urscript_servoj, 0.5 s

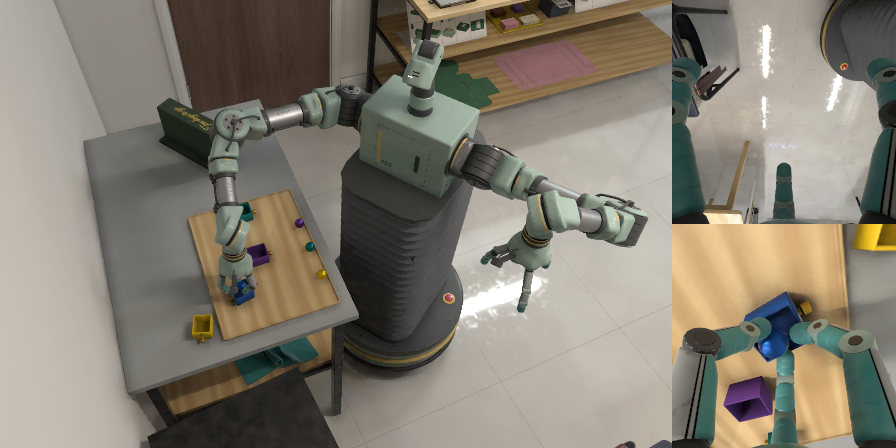R joints 104 30 -122 82 -99 78 -73, 587 -216 60, 7 -2 -100, 14 -99 3, 24, tips 0 -22 147, 13 8 143, -19 13 147. L joints 148 79 -111 117 -133 160 -118, 300 428 309, 0 0 -100, 0 -100 0, 142, tips 0 82 147, 71 -41 147, -71 -41 147. Torso joints 286. Base. Camera 1170 497 1467, -52 -34 -79, -56 83 1
servoj([1.8154, 0.5203, -2.1315, 1.4283, -1.7326, 1.3563, -1.2735]) # right
rq_move(212) # right
set_thumb([0.000, -0.022, 0.147]) # right
set_index([0.013, 0.008, 0.143]) # right
set_middle([-0.019, 0.013, 0.147]) # right
servoj([2.5865, 1.3822, -1.9321, 2.0392, -2.3258, 2.7958, -2.0648]) # left
rq_move(0) # left
set_thumb([0.000, 0.082, 0.147]) # left
set_index([0.071, -0.041, 0.147]) # left
set_middle([-0.071, -0.041, 0.147]) # left
set_torso([0.286])
set_base([0.000, 0.000, 0.0000])

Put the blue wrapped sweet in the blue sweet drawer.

servoj([1.8123, 0.5199, -2.1318, 1.4307, -1.7345, 1.3537, -1.2687]) # right
rq_move(199) # right
set_thumb([0.000, -0.026, 0.147]) # right
set_index([0.016, 0.010, 0.143]) # right
set_middle([-0.023, 0.015, 0.147]) # right
